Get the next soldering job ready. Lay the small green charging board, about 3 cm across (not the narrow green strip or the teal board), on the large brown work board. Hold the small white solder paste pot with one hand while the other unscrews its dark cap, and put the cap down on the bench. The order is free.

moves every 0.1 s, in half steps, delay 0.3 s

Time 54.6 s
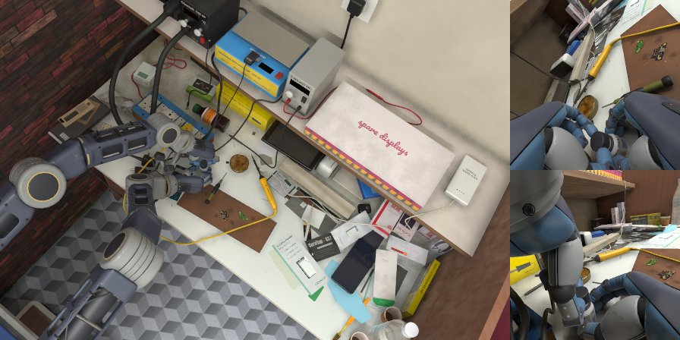C564 R491809389535553577591499459020t514525604i520557606m506556605r492536547e459734301 L492804391500600500400500490010t515477591i515445592m506463562r491467555e403739344

Lt500494498i501507497
L499498498500498500500m500500497r500500497
L499498498500470500500t501494498i501508497m500500497
L498498496500436500500r500500498
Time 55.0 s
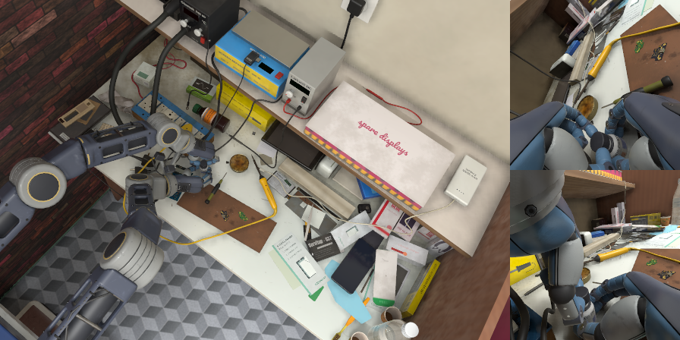C564 R491809388535553577591499459020t514525604i520557606m506556605r492536547e459734301 L492804391500600500400500490009t514476590i515446591m506463560r491467554e403739344

L496498497500420500500m500500497r500500498
R499504498 L496500497500418500500r500500498
L497500499500418500500
L497498499500416500500m500500498r500499498
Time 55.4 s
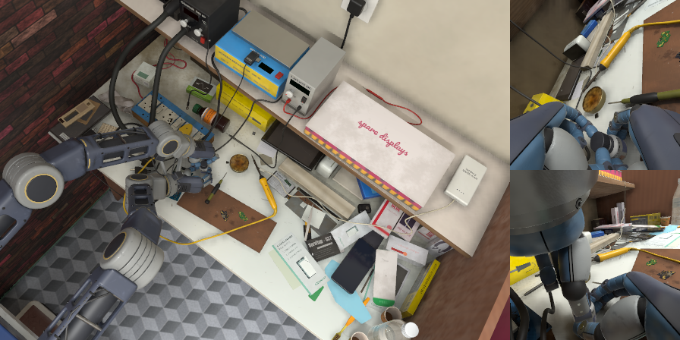C564 R491809388535553577591499459020t514525604i520557606m506556605r492536547e459734301 L492804391500600500408500460008t514476590i515447591m506463557r491466551e404731341

L497496499503414501500
Rm499489496 L499496498503440501500
R497504499 L501496497502476499500m500499499r500499498
Li501506498m500499499
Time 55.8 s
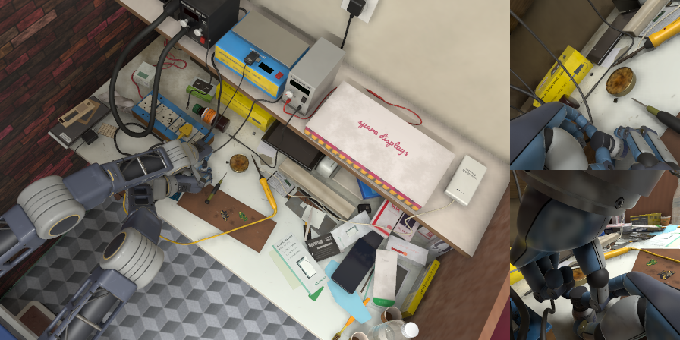C564 R491809388535553577591499459020t514525604i520557606m506556605r492536547e459734301 L491804391500600499450499413008t515476590i515447591m506463554r491466549e419722323

Lt500495498i501505498r500499499
Lt500497499i501503499
Lt500498499m500500501
L499496498r500500501
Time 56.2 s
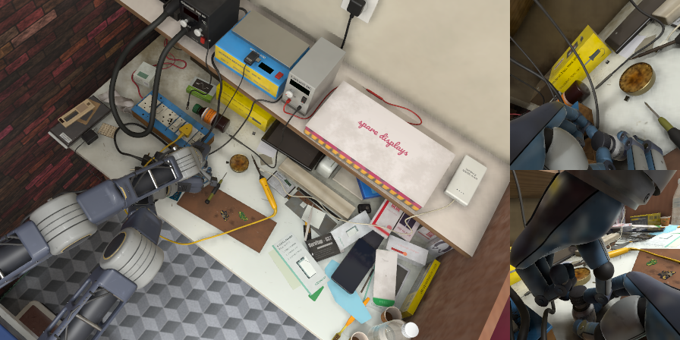C564 R491809389535553577591499459020t514525604i520557606m506556605r492536547e459734301 L492804391500600500467500406008t515476590i515447592m506462553r491465547e425725316

L499494498m500501502r500500502
L500490500
L500488500
L499486498
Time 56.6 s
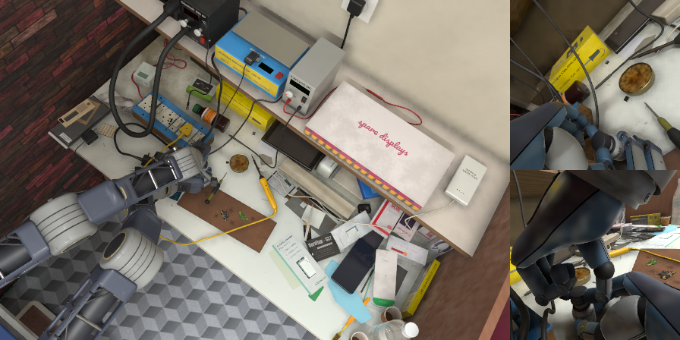C564 R491809389535553577591499459020t514525604i520557606m506556605r492536547e459734301 L492804391500600500467500406009t515476590i515447592m506462554r491464548e425725316

L499486498
L499488498
hold
hold
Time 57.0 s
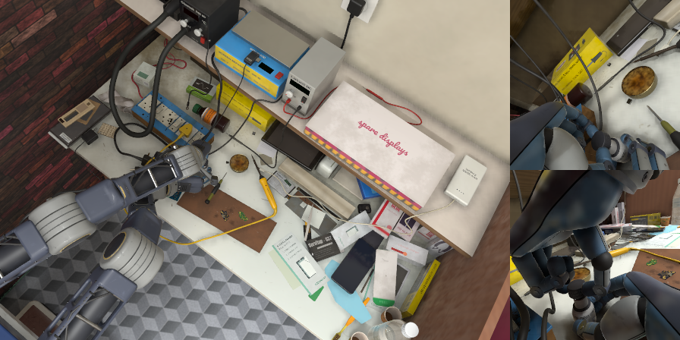C564 R491809389535553577591499459020t514525604i520557606m506556605r492536547e459734301 L492802391500600500467500406008t515476590i515447592m506463555r491464549e425724316

R497502499 L499480498500502500500
L501462497500506500500
R496498497 L504460498500510500500
R497496499 L507470496500514500500
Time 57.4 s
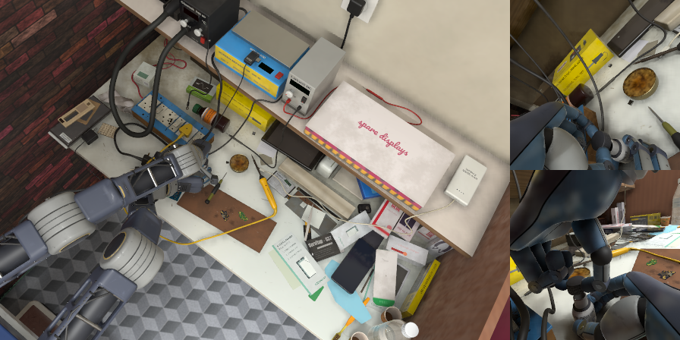C564 R491809389535553577591499459020t514525604i519557606m506556605r492536547e459734301 L492800391500600500467500406008t515476590i515447592m506463555r491464549e425724316

R502490504500498500500 L507472496500514500500
R505484506500496500500 L507474496500514500500
R513488509500490500500 L507474496500516500500
R519494511500486500500 L507474496500514500500
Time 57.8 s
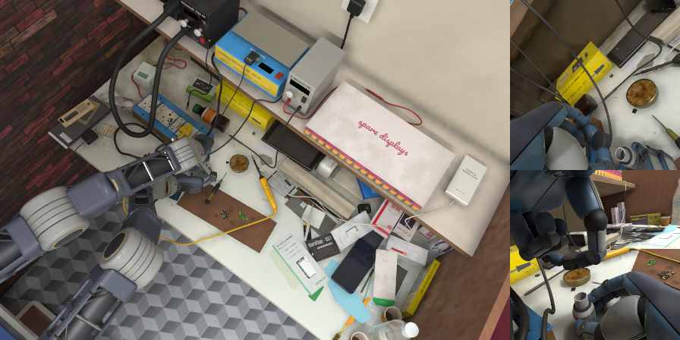C564 R491809388535553577591499459020t514525604i519557606m506556605r492536547e459734301 L493793391500600500460500408008t515476590i515447592m506463555r491464549e423720317

R522498511502484499500 L504482498500508500500
R520498512502484499500
R519498511500484500500
R519498511500484500500
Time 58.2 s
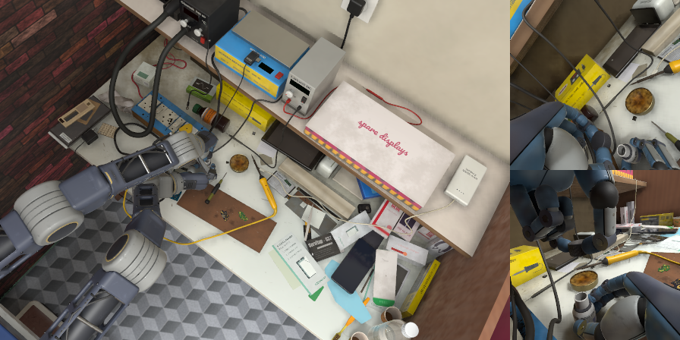C564 R495808391528553580594499467019t513525604i519557606m506556605r492536547e461733300 L495788390500600500450500413008t515476590i515447592m506463555r491464549e420717319

R513502509500488500500
R507504505500492500500
R506504504500494500500
R506506504500496500500
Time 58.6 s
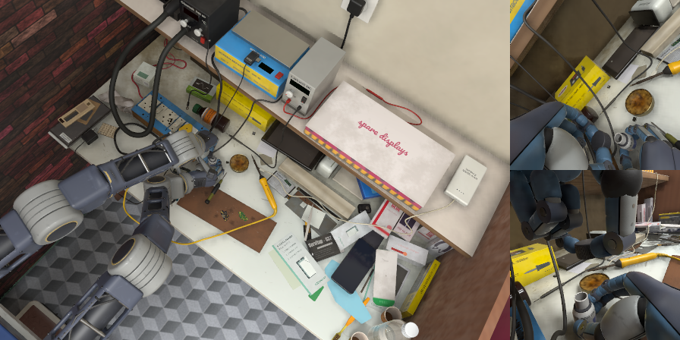C564 R498808394520553583597499477019t513525604i519557606m506556605r492536547e464733298 L495787390500600500449500414008t515476590i515447592m506463555r491464549e420717319

hold
hold
hold
hold
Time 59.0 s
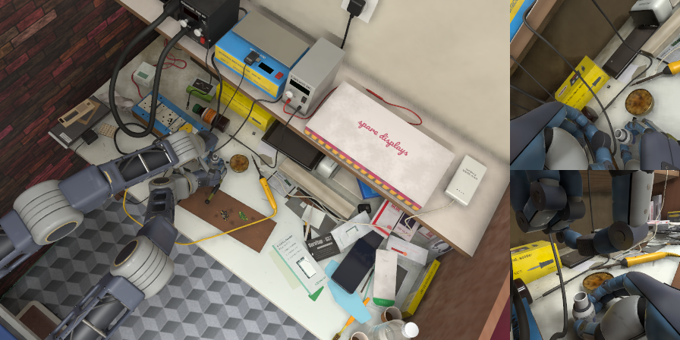C564 R500809395515553583598499482019t514525604i519557606m506556605r492536547e465735297 L495787390500600500449500414008t515476590i515447592m506463555r491464549e420717319

hold
hold
hold
hold
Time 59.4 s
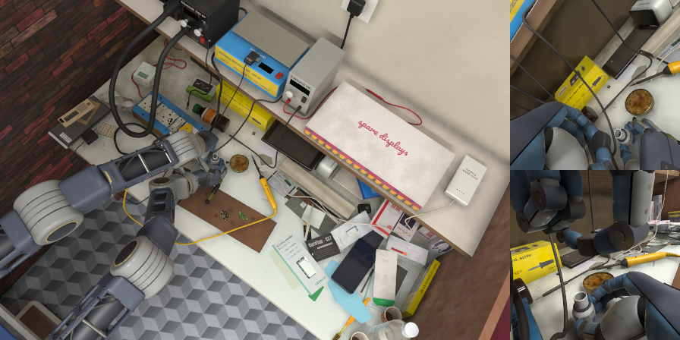C564 R500809395515553583598499482019t514525604i519557606m506556605r492536547e465735297 L495788390500600500449500414008t515476590i515447592m506463555r491464549e420717319

Rt501521492i499487496m499489496
Rt500514496i500492498m499494498r500499502
Rt499500499i500501499m499503499r500498505
Rt499491500i500506500m500508500r500497506
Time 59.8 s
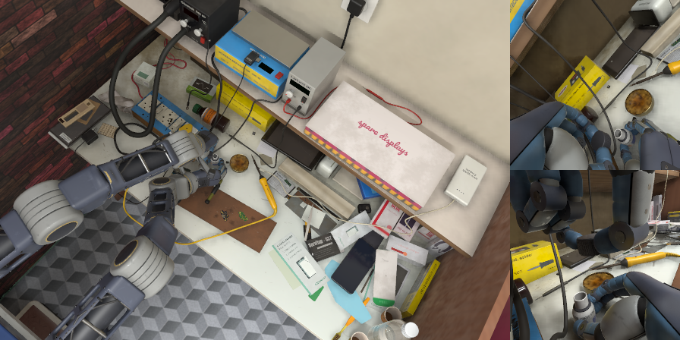C564 R500809395515553583598499482019t514525604i519557606m506556605r492536547e465735297 L495788390500600500449500414008t515476590i515447592m506463555r491464549e420717319

Rt499490500i500507499m500508500r500498506
R500498500t499490501i500506500m500506501r500500504
Rt500496500i500502500m500504501r500501503
hold
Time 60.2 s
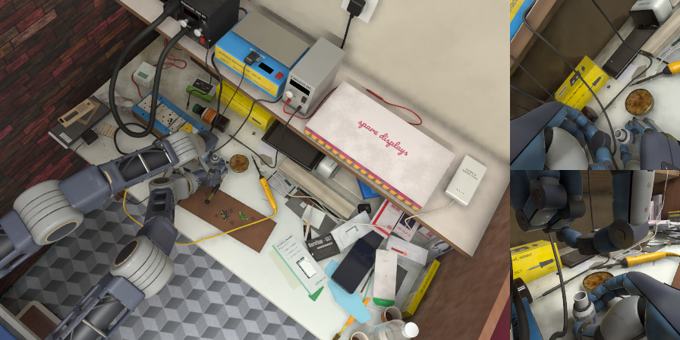C564 R500810395515553583598499482028t513520604i520561605m505560605r492533552e465735297 L495788390500600500449500414008t515476590i515447592m506463555r491464549e420717319

hold
hold
hold
hold
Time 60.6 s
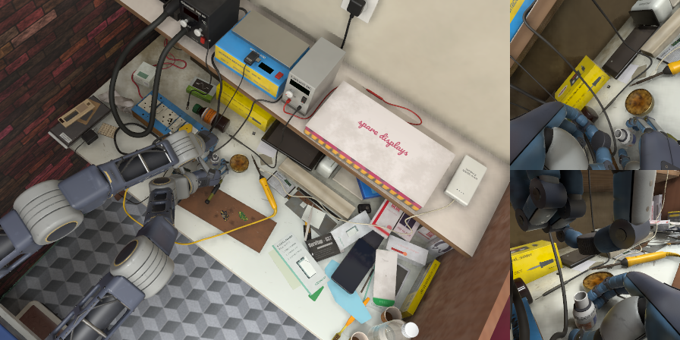C564 R500810395515553583598499482038t512514604i520564605m505564605r492534555e465735297 L495787390500600500449500414008t515476590i515447592m506463555r491464549e420717319

hold
hold
R498496496
R497490490
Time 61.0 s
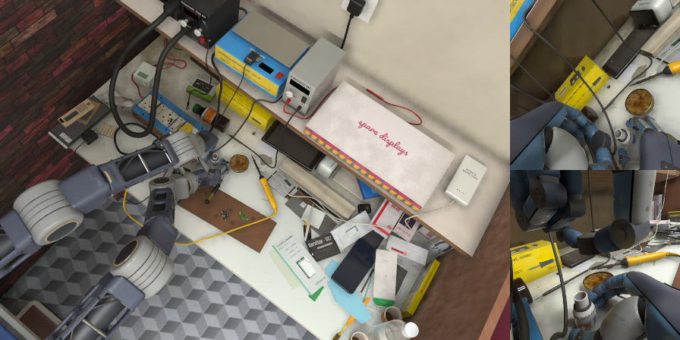C564 R500810395515553583598499482038t512514604i520564605m505565605r492534556e465735297 L495787390500600500449500414008t515476590i515447592m506463555r491464549e420717319

R496482484m500499500 Lt501498499i500504498
R495474473
R496466462
R504464446496500500500e519452463
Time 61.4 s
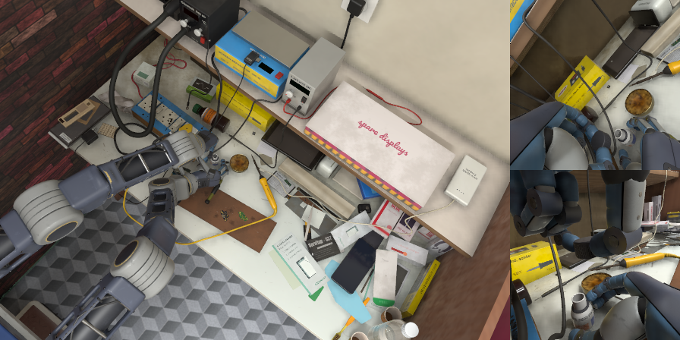C564 R500808394515553583598499482038t512514604i520564605m505566606r492534556e465734297 L495788390500600500449500414008t515476590i515447592m506463555r491464549e420717319

R515466432492502497500e520448456
R524468420487504497500e515442454
R530466413485506497500e511440452 L501498497502502499500
R535466410484506495500e507442452 L511502490502508499500
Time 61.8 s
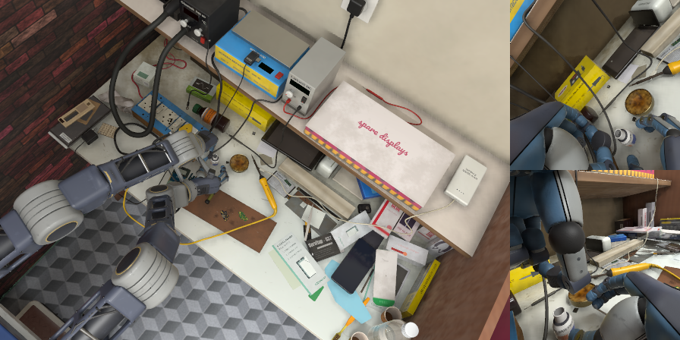C564 R500803386515554583598499482037t513514604i520564605m505565606r492534556e468725291 L495788390500600500449500414008t516476590i515447592m506463555r491464549e420717319

R539468413484506495500 L522506482500512500500
R543470417479506495500 L526508480500514500500
R549468419476508492500 L525508478500516500500
R549468421475508490500 L525510478500516500500
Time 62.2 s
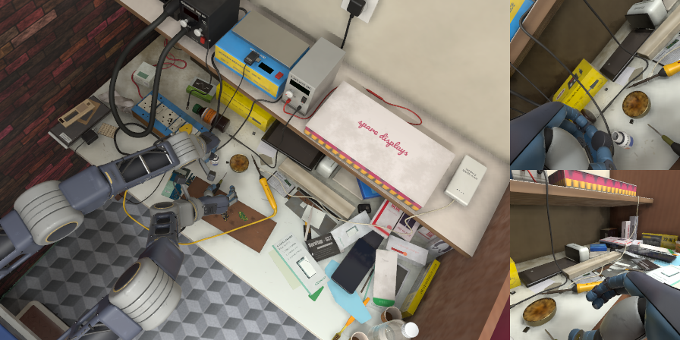C564 R508795365521563575597493478037t513514604i520564605m505565606r492534556e471712280 L497788389500600501446501416008t516476590i515447592m506463555r491464549e420717319

R552468422472508490500 L527514477500516500500
R553468424472508490500e489468474 L530520476500518500500
R554468425472508490500e492472475 L534528474499520498500
R552470426474508489500e490476480 L537540472499522498500
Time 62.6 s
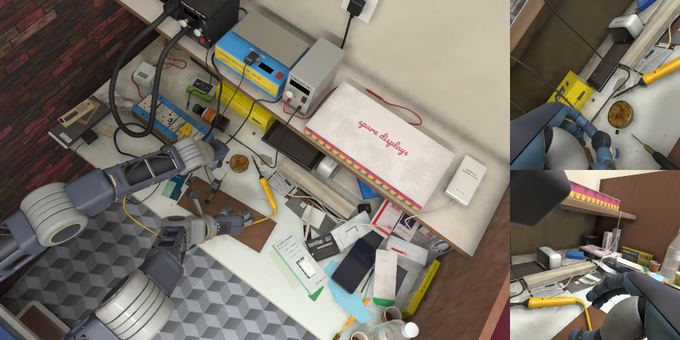C564 R519789347529574561595483475037t513514604i520564605m505565606r492534556e469701272 L503791385500600500436500423008t516476590i515447592m506463555r491464549e421721319

R547472433477508489500e490480485 L536546473500522500500
R537480445480508492500e495486489 L526552480500516500500
R526484460486506494500e498492492 L516552487502510499500
R511490478492502497500 L507548492
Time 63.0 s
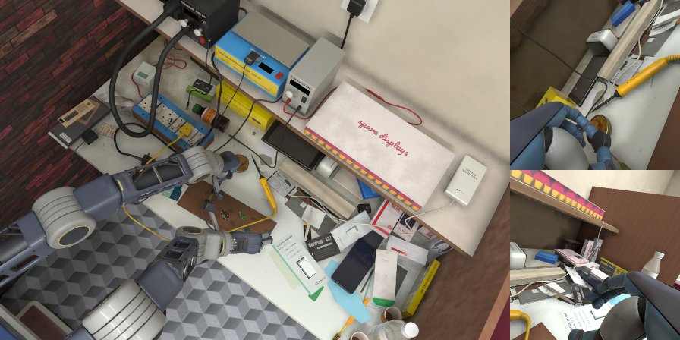C564 R531783330539582543592470474037t513514604i520564605m505565606r492534556e466694266 L511799379500600500425500434008t516476590i515447592m506463555r491464549e424729321

L500540496
L497526499499500498500
L498514501
L497506499
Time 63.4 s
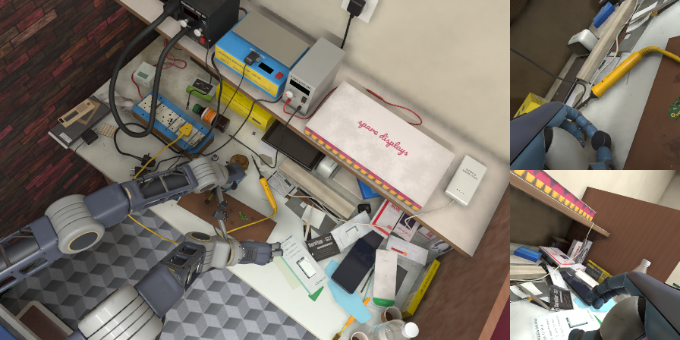C564 R536780323542584534590465475037t513514604i520564605m505565606r492534556e465691264 L515810377500600501421500439008t516476590i515447592m506463555r491464549e426740321

hold
R499498498
hold
hold
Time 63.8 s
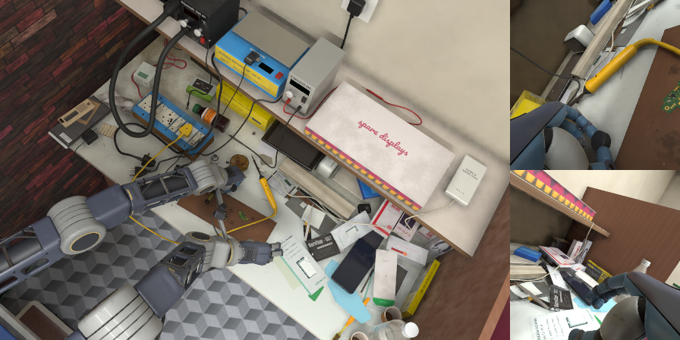C564 R536780323543584534590465475037t513514604i520564605m505565606r492534556e465691264 L515813377500600500421500439008t516476590i515447592m506463555r491464549e426743321

hold
hold
L498496501
hold
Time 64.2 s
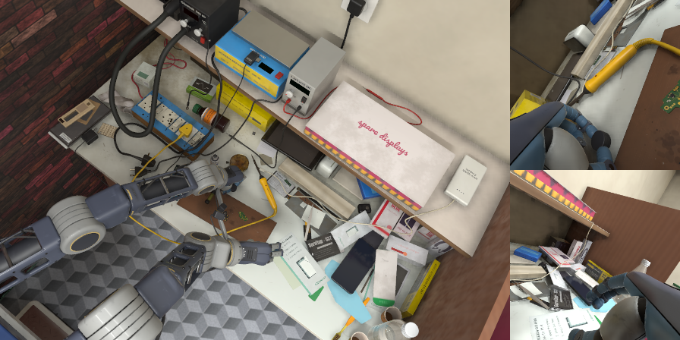C564 R536780323542584534590465475037t513514604i520564605m505565606r492534556e465691264 L514813377500600500421500439008t516476590i515447592m506463555r491464549e426743321

hold
Lt499498499
Lt499499500i500502500
L499498498t500501500i500499500
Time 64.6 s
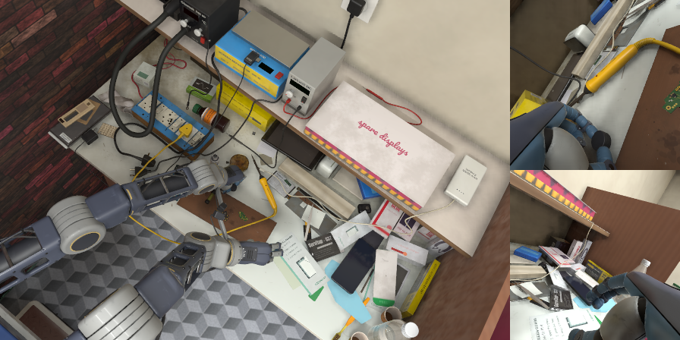C564 R536781323542584534590465475037t513514604i520564605m505565606r492534556e465691264 L514813377500600500421500439008t516476590i515447592m506463555r491464549e426744321

Lt500503500i500498500
Lt500505500i499496499
Lt499507500i499493499m500500502r500501502
Lt499504500i499494500m500500505r500501504
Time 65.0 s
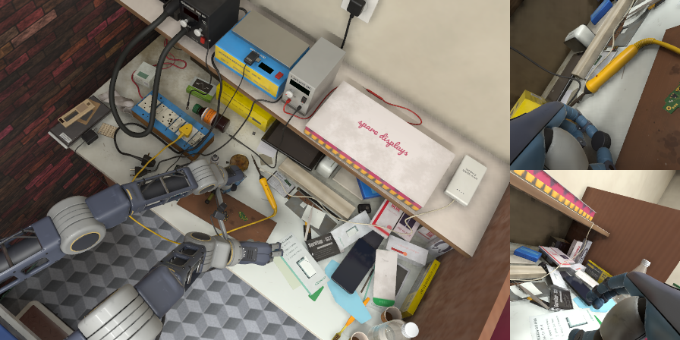C564 R536780323542584534590465475037t513514604i520564605m505565606r492534556e465691264 L515813377500600500421500439009t515477591i515446592m506463555r491464549e426744321

Lm500500505r500501504
Lm500500505r500501504
hold
hold
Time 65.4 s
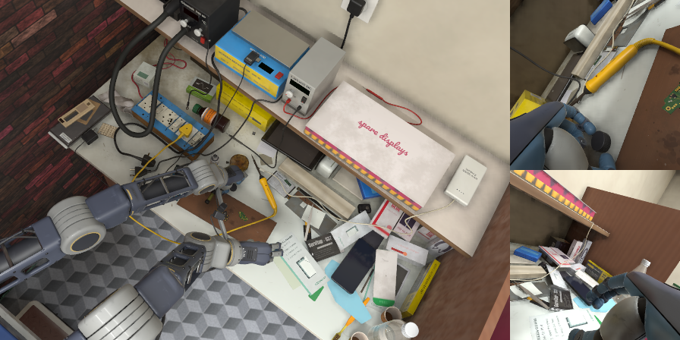C564 R536780323542584534590465475037t513514604i520564605m505565606r492534556e465691264 L515813377500600500421500439019t514483591i514440591m506463557r491465551e426744321

Lr500500501
hold
hold
L497496499
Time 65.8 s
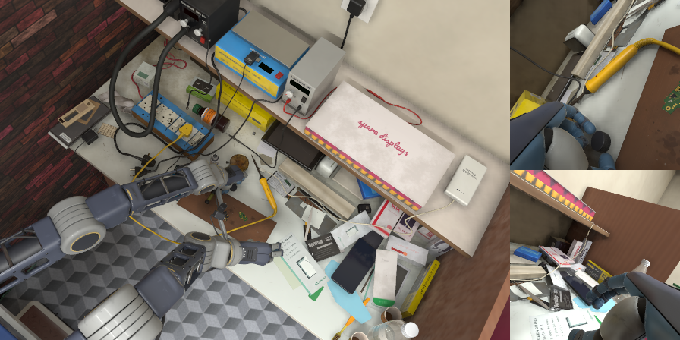C564 R536780323542584534590465475037t513514604i520564605m505565606r492534556e465691264 L515813377500600500421500439019t514483591i514439592m506463562r491466555e426744321

L496482497
L496460497
L495444498504500498500
L487440496505502493500
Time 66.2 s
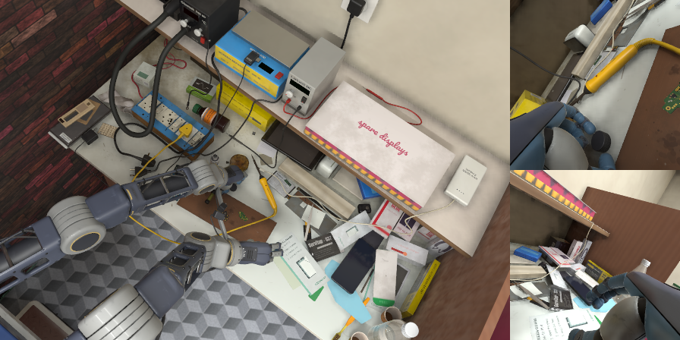C564 R536780323542584534590465475037t513514604i520564605m505565606r492534556e465691264 L515813377500600500421500439019t514483591i514439592m506463562r491466555e426744321

L478438491509504487500
L465442489512504480500
L458446483515504477500
L453446483518504473500
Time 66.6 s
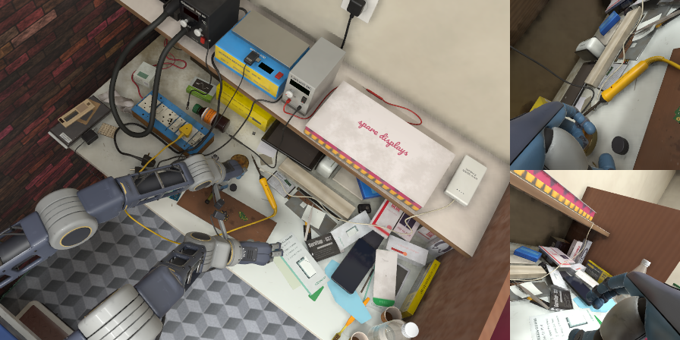C564 R536781323542584534590465475037t513514604i520564605m505565606r492534556e465691264 L513803376503600502421504439019t514483591i514439592m506463562r491466555e424731321

L452446482518504473500
L452448484516504474500
L459454485515504477500e481452472
L468464490513504482500
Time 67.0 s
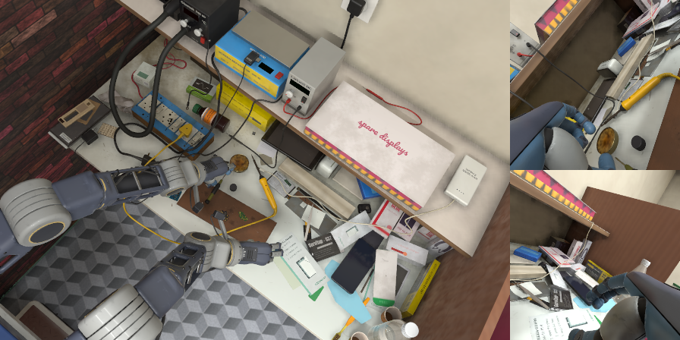C564 R536780323542584534590465475037t513514604i520564605m505565606r492534556e465691264 L504789374523596515422528444019t514483591i514439592m506463562r491466555e417708316

L478476491509502487500
hold
hold
hold
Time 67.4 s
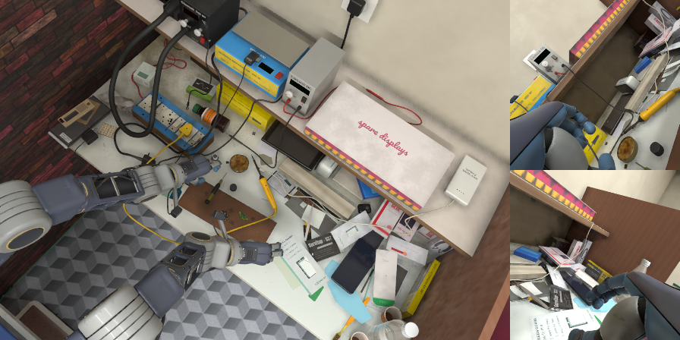C564 R536780323542584534590465475037t513514604i520564605m505565606r492534556e465691264 L497780371539589524426546450019t514483591i514439592m506463562r491466555e413697310

hold
hold
hold
hold
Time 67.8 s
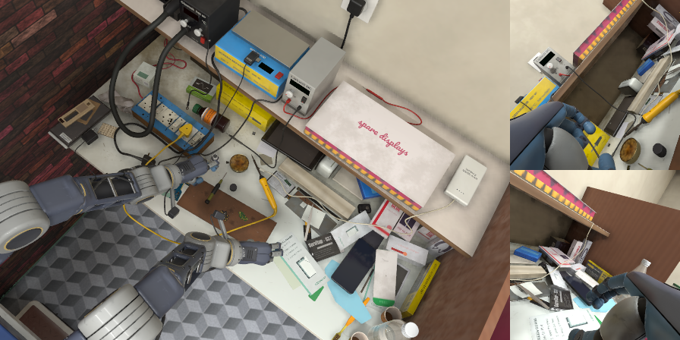C564 R536780323542584534590465475037t513514604i520564605m505565606r492534556e465691264 L496780371540588525427547451019t514483591i514439592m506463562r491466555e412696309

hold
R500504522499492503500 L476492501502498499500
R504512547496484505500i500501500 L452488502502494499500
R505518567493476508500 L438486502504492498500
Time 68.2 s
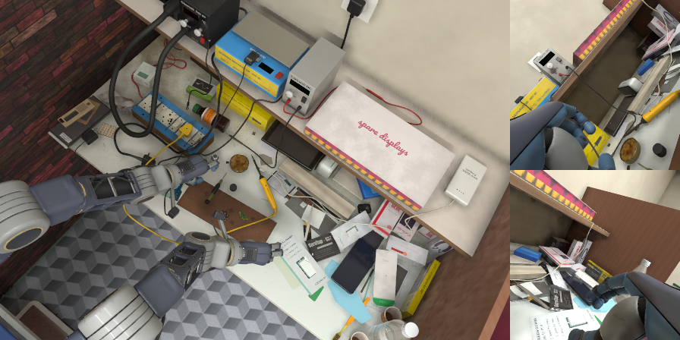C564 R536780323542584534590465475037t513514604i520564605m505565606r492534556e465691264 L496780371540588525427547451019t514483591i514439592m506463562r491466555e412696309

R505522580492470511500t500499500m500501499 L438486502504492498500
R504524588492468511500 L441488503504492498500
R506524591492466511500i500501500m500501500 L447490502502492499500
R505526594492466511500 L469492500
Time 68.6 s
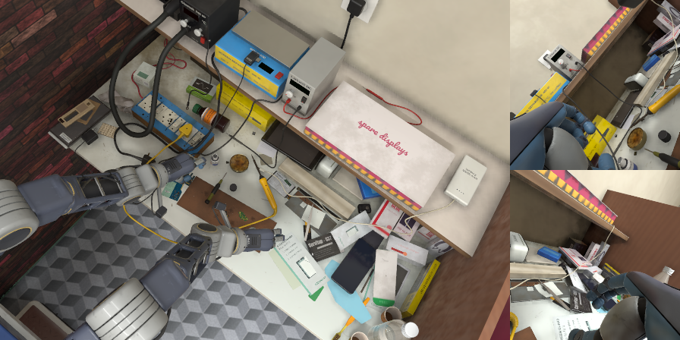C564 R537784334533587536594469489038t513514604i520565605m505565606r492534556e467695267 L486777372540587529430549449019t514483591i514439592m506463562r491466555e409692307

R505526589490468512500t500499500e509558545
R506522578491472509500e508558538 L497498499
R506516564495474507500
R502516562496476506500
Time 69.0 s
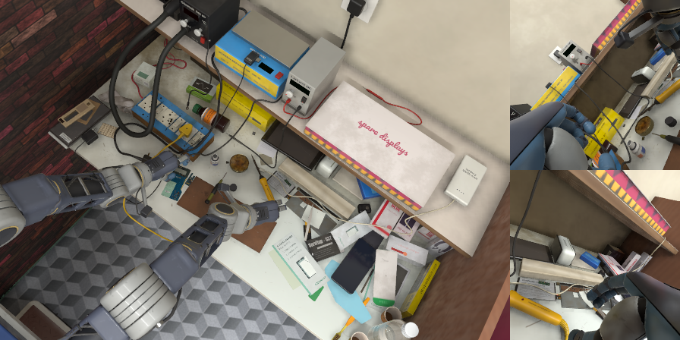C564 R538791355516592536596477515040t512514604i520566605m505566605r492534556e469705276 L477776373539587531432550446019t514483591i514439592m506463562r491466555e405687306

R505524554496482505500e535580502
R505536545497488504500e529586508
R506542529498494501500
R501544520
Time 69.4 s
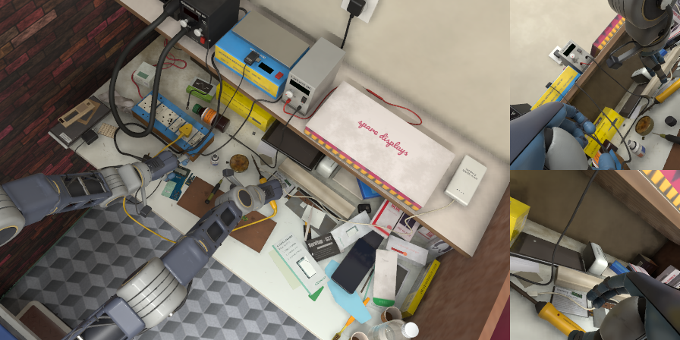C564 R539795370504594534593484534040t512513604i520566605m505566605r492534556e473718282 L477776373539587531432550446019t514483591i514439592m506463562r491466555e405687306

R501536511
R499528503
R495516498
R489508497
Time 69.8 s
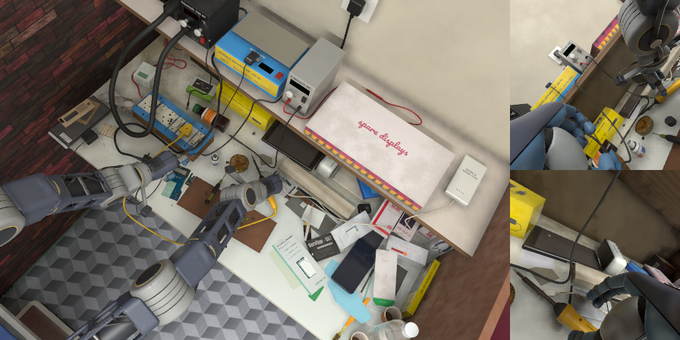C564 R540805376501595532592486538040t512513604i520566605m505566605r492534556e476734285 L477776373539587531432550446019t514483591i514439592m506463562r491466555e405687306

R486502494
R483498493
R485494492
R490490494
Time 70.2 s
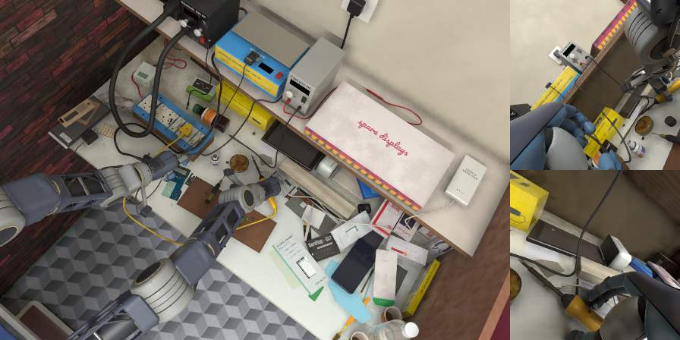C564 R539809376502595532591486538040t512513604i520566605m505566605r492534556e476736286 L477776373539587531432550446019t514483591i514439592m506463562r491466555e405687306

R495482496
R499472498
R499454498
R498444492
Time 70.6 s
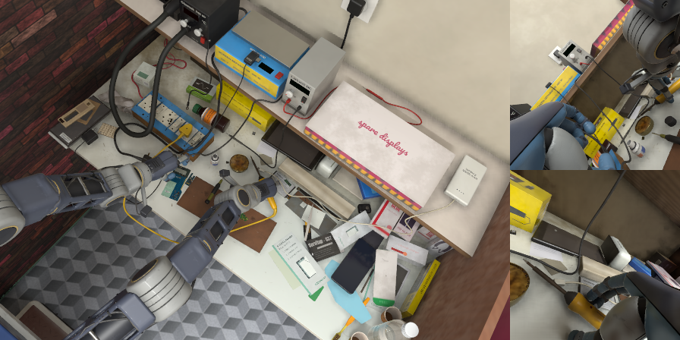C564 R536808375502595532591486538040t512513604i520566605m505566605r492534556e475731286 L477776373539587531432550446019t514483591i514439592m506463562r491466555e405687306

R500448473501502493500
R503460449503506485500
R507464438503506483500
R507468436501508484500
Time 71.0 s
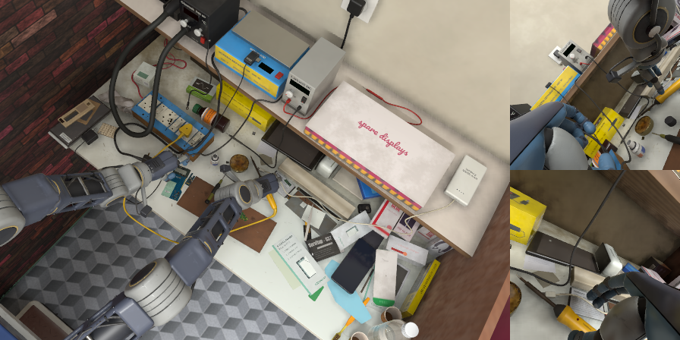C564 R537798374502595533592485537040t512513604i520566605m505566605r492534556e475726283 L477776373539587531432550446019t514483591i514439592m506463562r491466555e405687306

R507470436503508483500
R506468432504508482500
R507462422504508478500
R508462424504508478500
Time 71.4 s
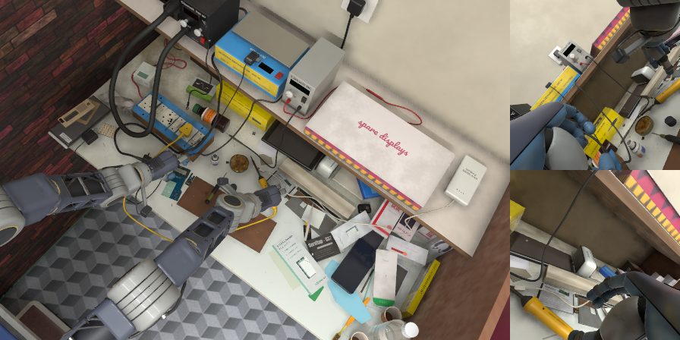C564 R539792362515593533591474533040t512513604i520566605m505566605r492534556e470711280 L477776373539587531432550446019t514483591i514439592m506463562r491466555e405687306

R507468438503508483500
R502478461501504488500
hold
hold
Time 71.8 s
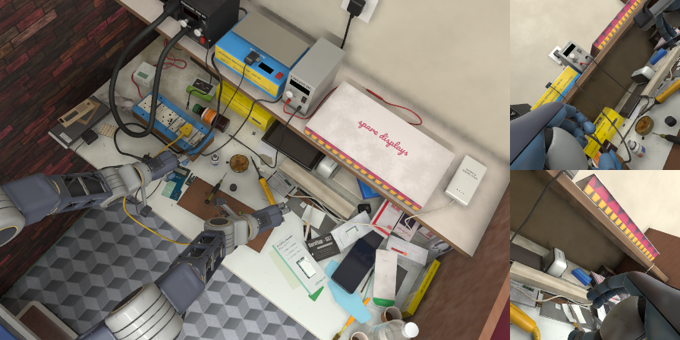C564 R541784346531588535587459526040t512513604i520566605m505566605r492534556e473702267 L477776373539587531432550446019t514483591i514439592m506463562r491466555e405687306

hold
hold
R498508519499498507500
R496520545498496514500
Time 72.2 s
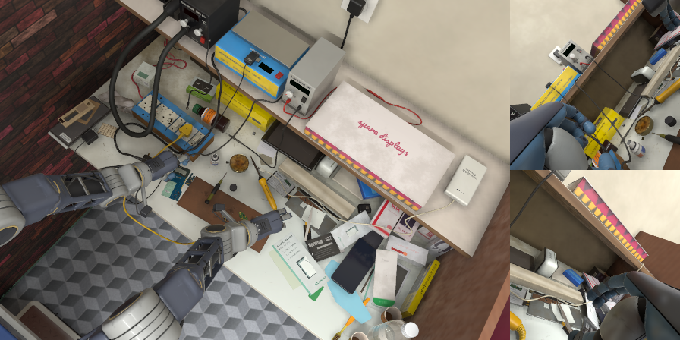C564 R542781342536587535586454525040t512513604i520566605m505566605r492534556e472700264 L477776373539587531432550446019t514483591i514439592m506463562r491466555e405687306

R493530566497492520500
R493536575496490522500
R492528563497492520500
R493518544498494514500
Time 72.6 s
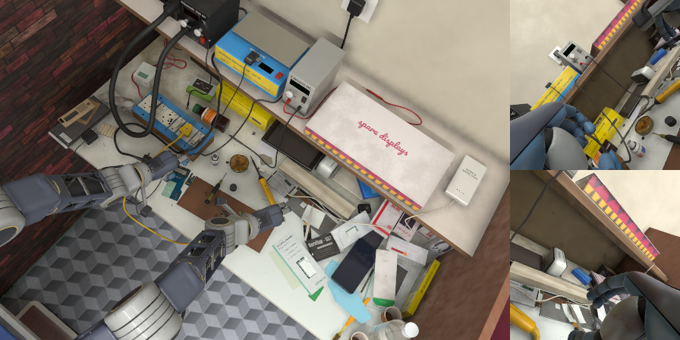C564 R541785348529589534588461527040t512513604i520566605m505566605r492534556e472702267 L477776373539587531432550446019t514483591i514439592m506463562r491466555e405687306

R497512533498496510500e478522545
R496514531498496510500e480524544
R495512534500496509500e494530528
R496520540501496511500e525550505
